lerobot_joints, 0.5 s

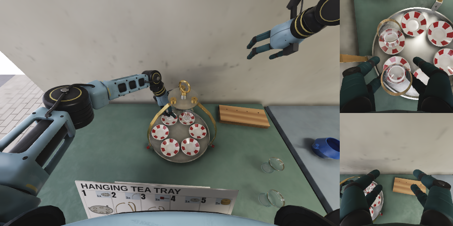R joints 135 66 -116 102 87 -67 126, 581 -332 412, 64 1 -76, 1 -100 -1, 68, tips 19 -42 131, 19 42 131, -19 40 131, -19 -40 131. L joints 81 10 -102 52 -65 61 -155, 563 -14 98, -6 -42 -91, -99 15 0, 68, tips 18 42 131, 19 -42 131, -19 -26 133, -19 27 132. Torso joints 681. Base. Head 0 52. Camera 129 -2 634, 61 0 -79, 0 -100 0
{"right_j1.pos": 134.7, "right_j2.pos": 66.1, "right_j3.pos": -116.5, "right_j4.pos": 102.5, "right_j5.pos": 87.1, "right_j6.pos": -67.3, "right_j7.pos": 126.3, "right_grip.pos": 61, "right_thumb_x.pos": 18.7, "right_thumb_y.pos": -41.7, "right_thumb_z.pos": 131.1, "right_index_x.pos": 18.6, "right_index_y.pos": 42.2, "right_index_z.pos": 130.7, "right_middle_x.pos": -18.6, "right_middle_y.pos": 40.3, "right_middle_z.pos": 131.2, "right_ring_x.pos": -18.6, "right_ring_y.pos": -40.0, "right_ring_z.pos": 131.2, "left_j1.pos": 81.5, "left_j2.pos": 10.2, "left_j3.pos": -102.2, "left_j4.pos": 52.3, "left_j5.pos": -64.8, "left_j6.pos": 61.3, "left_j7.pos": -155.0, "left_grip.pos": 60, "left_thumb_x.pos": 18.3, "left_thumb_y.pos": 41.9, "left_thumb_z.pos": 131.2, "left_index_x.pos": 18.6, "left_index_y.pos": -41.9, "left_index_z.pos": 131.1, "left_middle_x.pos": -18.6, "left_middle_y.pos": -25.6, "left_middle_z.pos": 132.6, "left_ring_x.pos": -18.6, "left_ring_y.pos": 27.0, "left_ring_z.pos": 132.5, "t1.pos": 681.0, "forward.pos": 0.0, "left.pos": 0.0, "turn_left.pos": 0.0, "pan.pos": 0.0, "tilt.pos": 52.1}

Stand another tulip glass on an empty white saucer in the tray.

{"right_j1.pos": 134.7, "right_j2.pos": 66.2, "right_j3.pos": -116.5, "right_j4.pos": 102.5, "right_j5.pos": 87.1, "right_j6.pos": -67.3, "right_j7.pos": 126.3, "right_grip.pos": 61, "right_thumb_x.pos": 18.7, "right_thumb_y.pos": -41.8, "right_thumb_z.pos": 131.1, "right_index_x.pos": 18.6, "right_index_y.pos": 42.2, "right_index_z.pos": 130.7, "right_middle_x.pos": -18.6, "right_middle_y.pos": 40.9, "right_middle_z.pos": 131.3, "right_ring_x.pos": -18.6, "right_ring_y.pos": -39.9, "right_ring_z.pos": 131.3, "left_j1.pos": 79.8, "left_j2.pos": 9.3, "left_j3.pos": -102.8, "left_j4.pos": 50.9, "left_j5.pos": -65.7, "left_j6.pos": 60.0, "left_j7.pos": -155.7, "left_grip.pos": 60, "left_thumb_x.pos": 18.3, "left_thumb_y.pos": 42.1, "left_thumb_z.pos": 131.2, "left_index_x.pos": 18.6, "left_index_y.pos": -41.7, "left_index_z.pos": 131.4, "left_middle_x.pos": -18.6, "left_middle_y.pos": -14.1, "left_middle_z.pos": 130.2, "left_ring_x.pos": -18.6, "left_ring_y.pos": 15.4, "left_ring_z.pos": 130.1, "t1.pos": 681.0, "forward.pos": 0.1, "left.pos": 0.0, "turn_left.pos": 0.0, "pan.pos": 0.0, "tilt.pos": 52.1}
